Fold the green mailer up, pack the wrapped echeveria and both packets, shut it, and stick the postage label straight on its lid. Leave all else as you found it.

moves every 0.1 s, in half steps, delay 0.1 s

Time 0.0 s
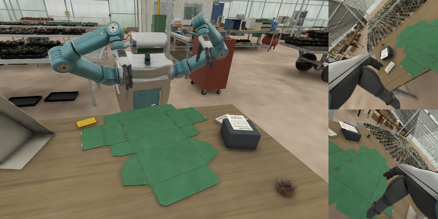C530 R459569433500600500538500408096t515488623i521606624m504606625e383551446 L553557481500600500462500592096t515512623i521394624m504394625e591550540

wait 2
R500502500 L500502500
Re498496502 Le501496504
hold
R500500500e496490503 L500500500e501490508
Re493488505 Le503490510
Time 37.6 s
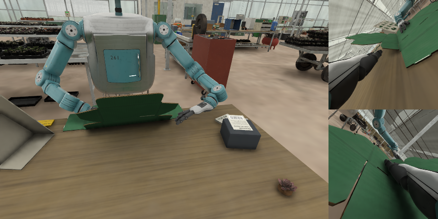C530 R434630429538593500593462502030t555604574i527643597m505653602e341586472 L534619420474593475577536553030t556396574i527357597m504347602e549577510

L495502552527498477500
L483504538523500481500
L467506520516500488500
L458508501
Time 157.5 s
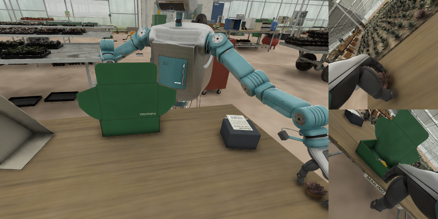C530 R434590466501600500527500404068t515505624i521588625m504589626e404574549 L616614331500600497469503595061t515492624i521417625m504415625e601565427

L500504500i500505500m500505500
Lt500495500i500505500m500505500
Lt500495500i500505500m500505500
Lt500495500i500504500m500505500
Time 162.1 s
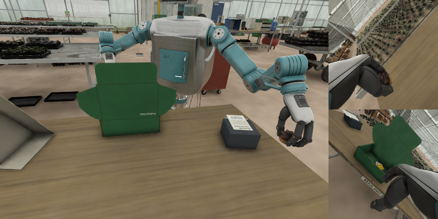C530 R434580466501600500527500404068t515505624i521588625m504589626e404561550 L594580354501600497494503600032t515481624i521436625m504433625e610566440

L431486570502536500500i500505499
L433492570504538501500m501504499
L435496568504538501500
L437498569502536500500
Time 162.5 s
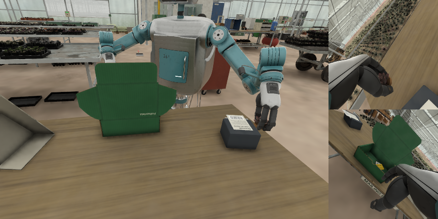C530 R434580466501600500527500404068t515505624i521588625m504589626e404561550 L581578367501600497517503598032t515481624i521436625m504433625e612571445

L437500569502536500500
L437500569502538500500
L437500567502538500500
L437502567504536501500
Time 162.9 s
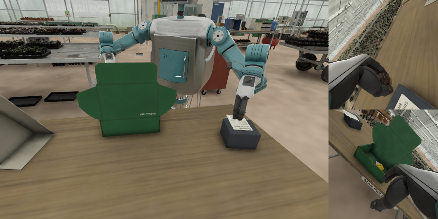C530 R434580466501600500527500404068t515505624i521588625m504589626e404561550 L568578381500600497543502590032t515481624i521436626m505434625e612574449

L437502567504536501500
L437502567502536502500e485514506
L439500567502536500500e481514504
L439500567502538500500e496500498
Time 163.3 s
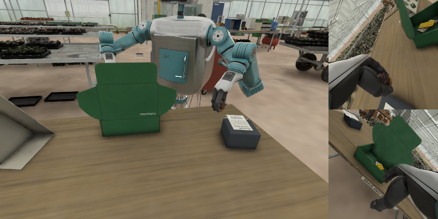C530 R434580466501600500527500404068t515505624i521588625m504589626e404561550 L553578397500600498567501574032t515481624i521436626m505434625e610577450

L437500567502538500500e507488491
L435502564502536500500
L432502560502536500500
L426504555502534500500t500493499i500504499m500503499
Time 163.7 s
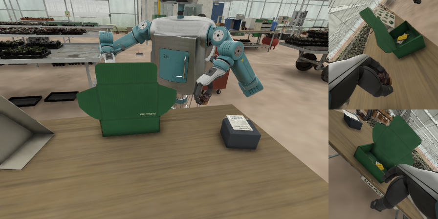C530 R434580466501600500527500404068t515505624i521588625m504589626e404561550 L539578411500600499585500553032t515481624i521436626m505434625e609576449

L421506548502534502500t500492499
L419508538502532502500
L420508530500528500500
L430506523500524500500
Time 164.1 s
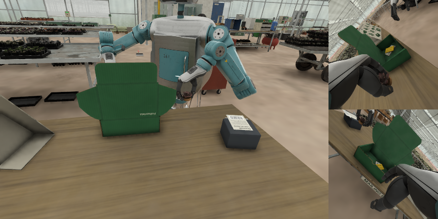C530 R434580466500600500527500404068t515505624i521588625m504589626e404561550 L523580421500600500595500531032t515481624i521436626m505433625e599577444

L445506517500518502500e451510490
L468504510500510502500
Lt500494499
hold
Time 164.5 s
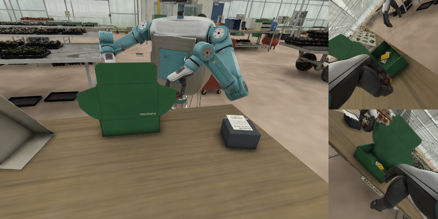C530 R434580465501600500527500404068t515505624i521588625m504589626e404562550 L513581424500600500598500521032t515481624i521436626m505433625e589579441

hold
Li500503499
hold
B500497503
B501490511
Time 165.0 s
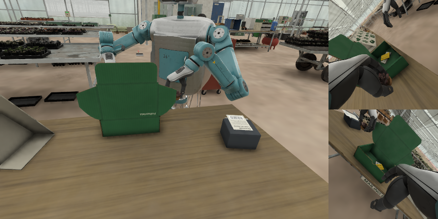C530 R434580465501600500527500404068t515505624i521588625m504589626e404561550 L513581424500600500598500521032t515481624i521436625m505434625e589579441

B503480521
B505470532
B507461543
B508453552
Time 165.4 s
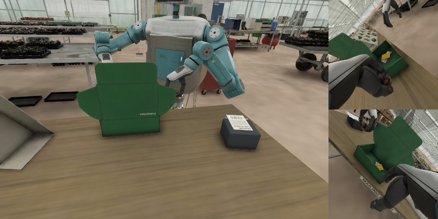C530 R430580462500600500534500406068t515505624i521588625m504589626e396561545 L513581426500600500596500528032t515481624i521436625m505434625e588579448

B509447559
B511442565
B512438570
B513436572
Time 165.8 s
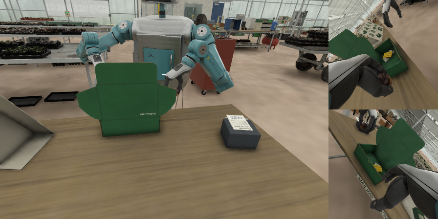C530 R423580452500600500551500414068t515505624i521588625m504589626e375561528 L511581433500600499589500546032t515481624i521436625m505434625e581579467

B513435572
B512436571
Lt501494499 B512439568
B511444563
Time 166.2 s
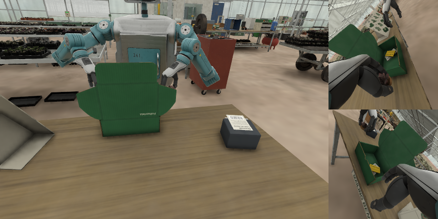C530 R417580439501600500569500428068t515505624i521588625m504589626e353561502 L507581439500600499577500564032t515481624i521436625m505434625e568579488

B509450556
B507457548
B506465539
B504474529
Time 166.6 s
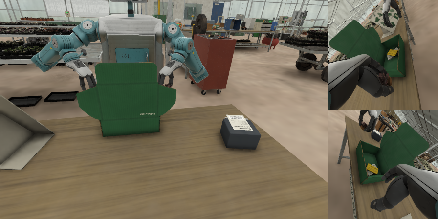C530 R414580428501600500580500440068t515505624i521588625m504589626e340561479 L503581443500600500565500576032t515481624i521436625m505434625e554579503

B503484518
B501494508
hold
hold
